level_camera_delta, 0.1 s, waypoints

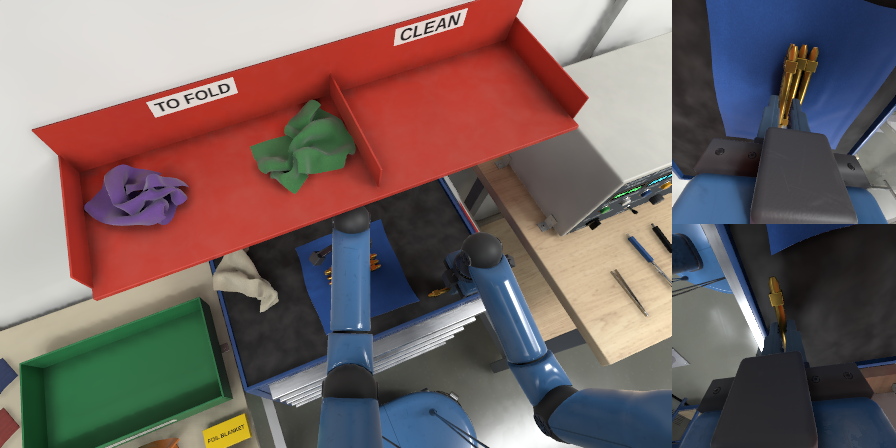R 267 955 298, 0 100 -1, -33 0 94, 10. L 16 943 362, 0 100 0, 34 0 -94, 17. Base. Camera 991, -2 90 44, 100 2 0

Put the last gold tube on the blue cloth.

R496499502500500500490 L493500495500500500513
